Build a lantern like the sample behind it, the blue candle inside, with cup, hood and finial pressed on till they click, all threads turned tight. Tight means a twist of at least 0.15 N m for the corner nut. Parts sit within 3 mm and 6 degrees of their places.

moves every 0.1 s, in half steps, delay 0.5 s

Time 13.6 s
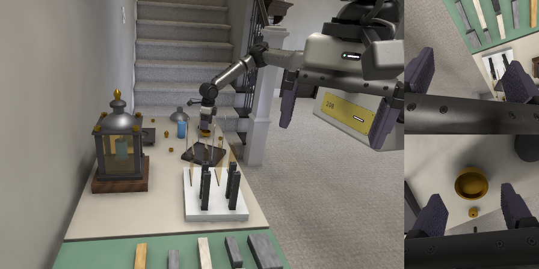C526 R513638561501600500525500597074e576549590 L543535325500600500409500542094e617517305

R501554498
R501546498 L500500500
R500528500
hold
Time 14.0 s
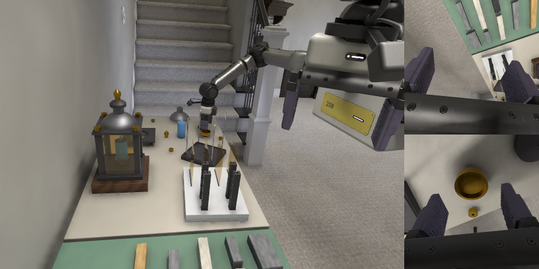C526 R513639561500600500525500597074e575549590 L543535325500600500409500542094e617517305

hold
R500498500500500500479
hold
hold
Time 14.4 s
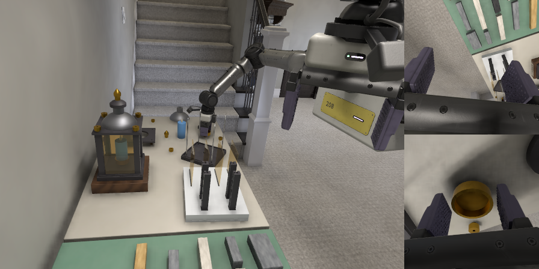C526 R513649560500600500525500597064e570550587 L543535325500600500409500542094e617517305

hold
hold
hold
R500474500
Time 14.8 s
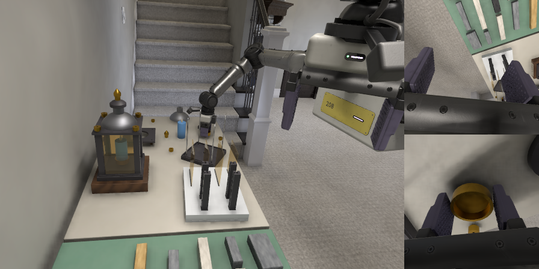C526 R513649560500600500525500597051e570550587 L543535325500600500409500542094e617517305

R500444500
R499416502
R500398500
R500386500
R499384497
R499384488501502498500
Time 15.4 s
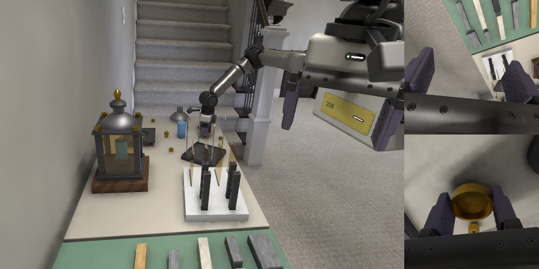C526 R513645560500600500525500597051e574549589 L543535324500600500409500542094e617517305

R499388473
R498402446500506500500
R495420421500508500500
R494446399500510500500
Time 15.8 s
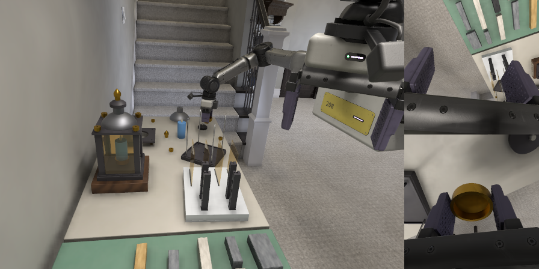C526 R513623560499600500525500597051e584548593 L543535325500600500409500542094e617517305

R493468388500510500500
R495484384498510499500
R495498384498512499500
R495520388500510500500e418486453
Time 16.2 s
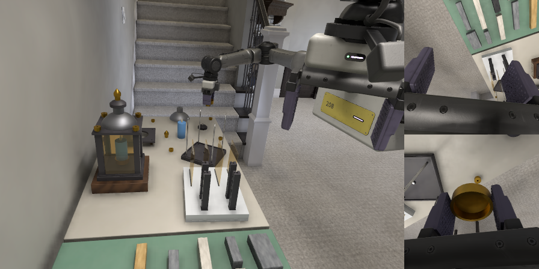C526 R513600552499600500528500596051e582546593 L543535325500600500409500542094e617517305

R494544399500510500500e422492450
R498570427e440506458
R500588456498504499500e460518471
R501582483
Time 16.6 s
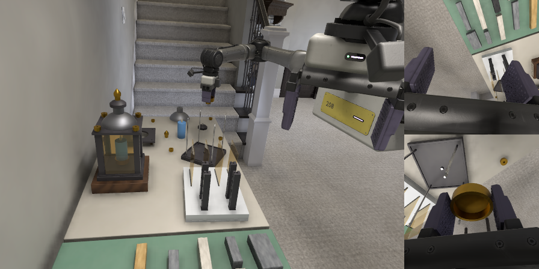C526 R512594528500600500536500593051e567543586 L543535325500600500409500542094e617517305

R500560496
R497532501
R499510502
hold
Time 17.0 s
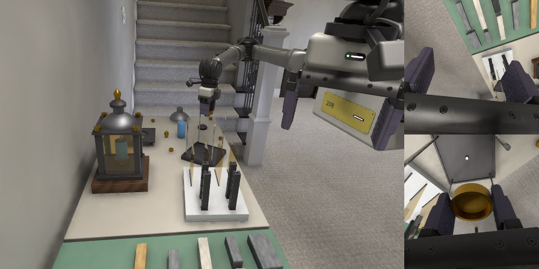C526 R511605509500600501541499591051e553543576 L543535324500600500409500542094e617517305

hold
R499522502
R500546500
R500560500
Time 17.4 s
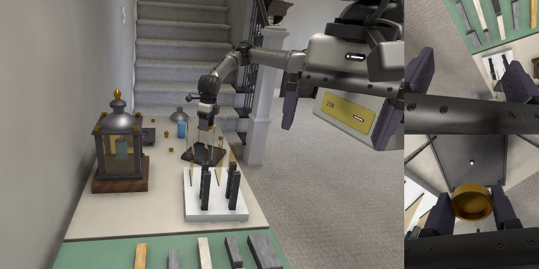C526 R511616508500600500542500591051e551546575 L543535325500600500409500542094e617517305

R500562500
R500564500e488518488
R500564500e485516485
R500554500
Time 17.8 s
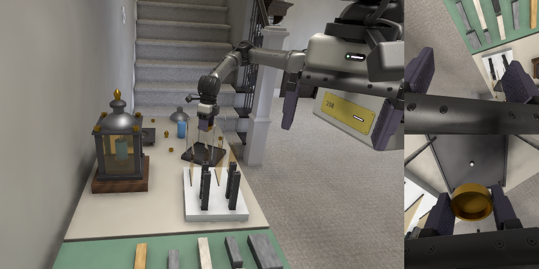C526 R511620508500600500542500591051e550548574 L543535325500600500409500542094e617517305

R500542500
R500528500
R500518500
R500514500
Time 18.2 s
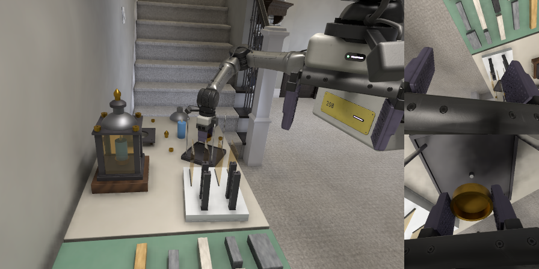C526 R511633508500600500542500591051e547552571 L543535325500600500409500542094e617517305

R500512500
R500508500
hold
hold
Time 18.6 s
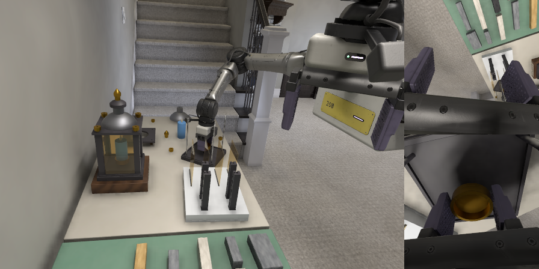C526 R511642508500600500542500591051e546555569 L543535325500600500409500542094e617517305

R499502502500500500510
hold
hold
hold
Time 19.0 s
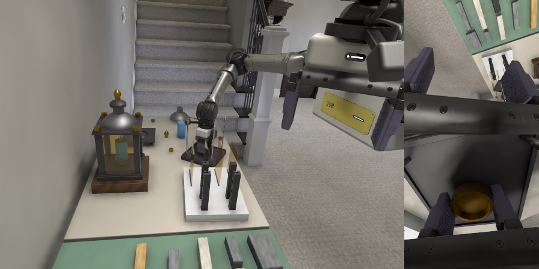C526 R511644508500600500542500591051e546556569 L543535325500600500409500542094e617517305

hold
hold
R501488498
R501470498
R500468500500500500469
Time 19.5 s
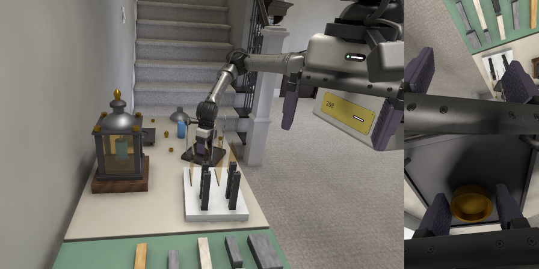C526 R511644508500600500542500591061e546556569 L543535325500600500409500542094e617517305

R502482501
hold
hold
hold
hold
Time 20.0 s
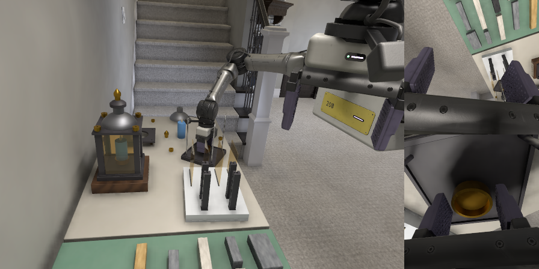C526 R511640508500600500542500591061e547554570 L543535325500600500409500542094e617517305

hold
hold
R500504500
R500510500
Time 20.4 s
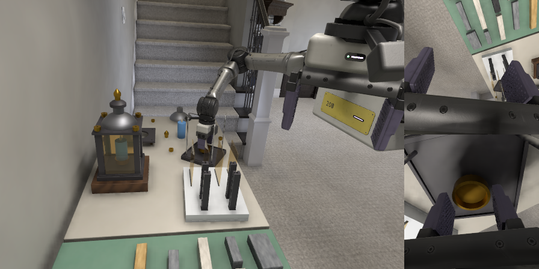C526 R511639508500600500542500591044e547554570 L543535325500600500409500542094e617517305

R500516500
R503518499
R503522499
R505528498
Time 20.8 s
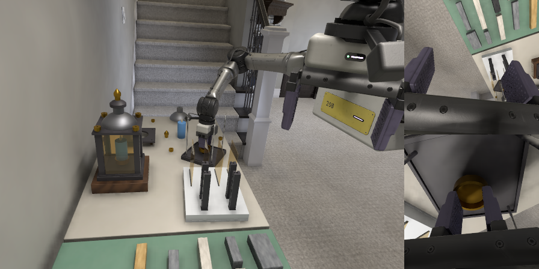C526 R511639508500600500542500591030e547554570 L543535325500600500409500542094e617517305

R505530498
R505530498
hold
hold
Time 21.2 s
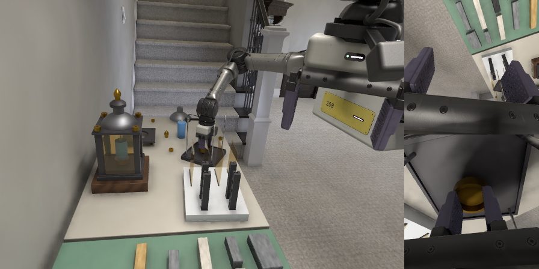C526 R511640508500600500542500591030e547555570 L543535325500600500409500542094e617517305

R505522498
R503514499
R503506499
R500496500
R500470500e504482506
R500440500500500500536e510470513
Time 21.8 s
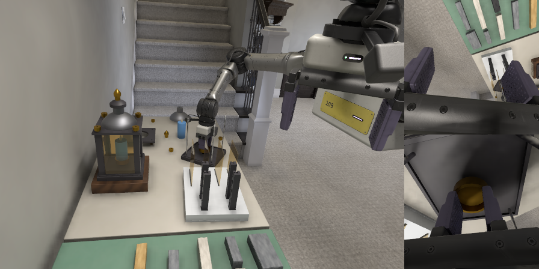C526 R511641508500600500542500591030e547555570 L542535325500600500409500542094e617517305

R497408501e516466518
R499390502e523464523
R499378502e523460523
R494380508e524460519
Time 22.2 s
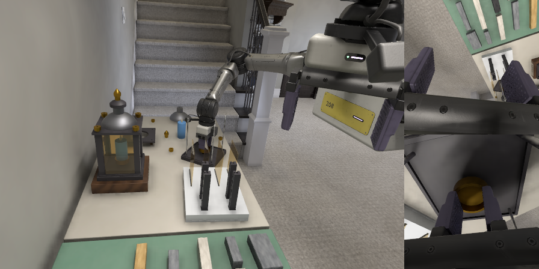C526 R512640508500600500542500591030e547554571 L543535324500600500409500542094e617517305

R479390532
R464406556
R449442580
R437480597
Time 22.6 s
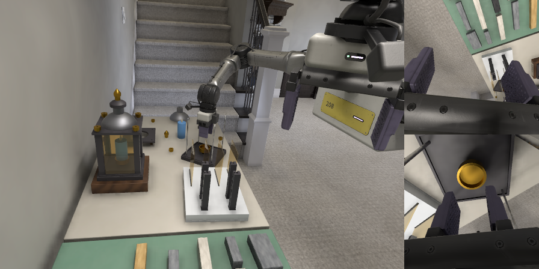C526 R511619508500600500542500591047e551546575 L543535325500600500409500542094e617517305

R434506604
R433520606
R435536602e502506501
R439554593e492508494
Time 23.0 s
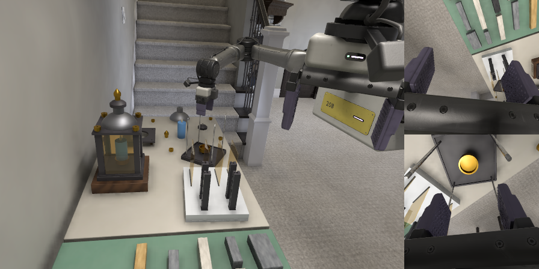C526 R506597516500600500542500591066e558541580 L543535325500600500409500542094e617517305

R452578575e483514488
R466594553e479520484
R483590529e482522486
R492572512e483516488
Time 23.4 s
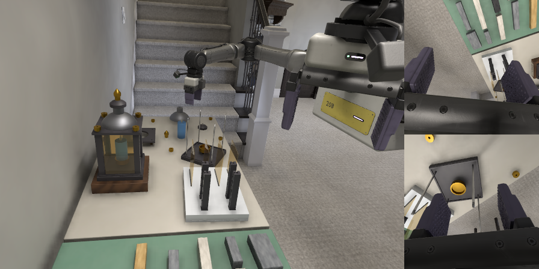C526 R492598538501600500542500591066e560543582 L543535325500600500409500542094e617517305

R498542504e494510493
hold
hold
hold
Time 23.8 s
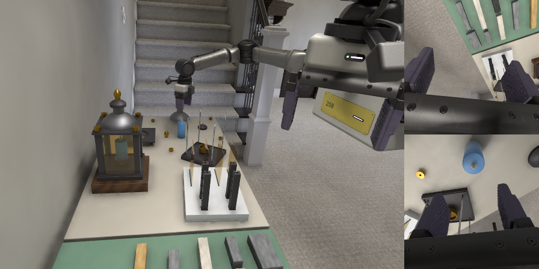C526 R483615553501600500542500591066e556546579 L543535325500600500409500542094e617517305

hold
hold
R498520499500500500496
R498540499500500500491
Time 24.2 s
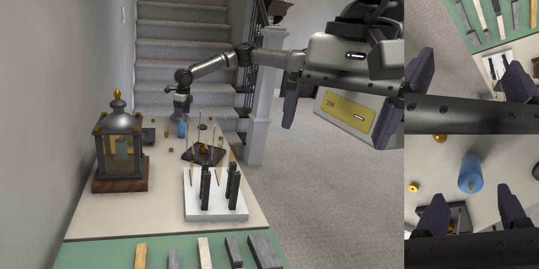C526 R482622554500600500542500591066e555548578 L543535325500600500409500542094e617516305

R501550498
R500550500500500500489
R500548500
R498540499
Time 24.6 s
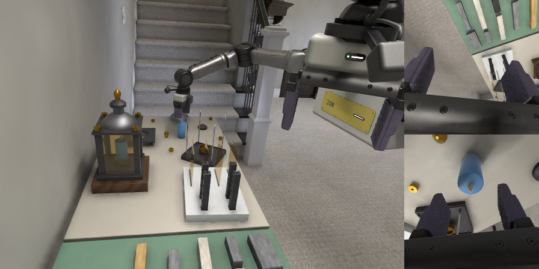C526 R482623554500600500542500591066e555548578 L543535325500600500409500542094e617516305

R500522500
hold
R500500500
R500500500500500500479
